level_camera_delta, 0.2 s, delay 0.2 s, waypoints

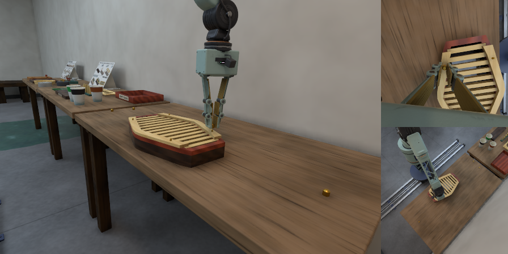R 87 202 754, 0 100 0, -94 0 -35, 15. Camera 307, 1 29 96, 100 -4 0

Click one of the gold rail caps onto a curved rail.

R500516500501500500485
